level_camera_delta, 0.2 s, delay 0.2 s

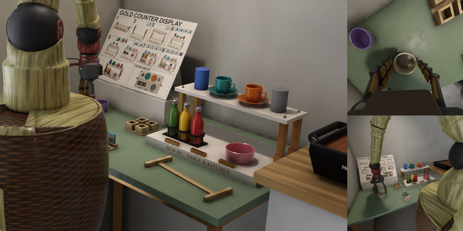R -274 613 1834, 0 100 0, 38 0 -93, 79. Base. Camera 635, 2 32 95, 100 -5 0

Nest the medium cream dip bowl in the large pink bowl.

R500495500500500500489 B500500500
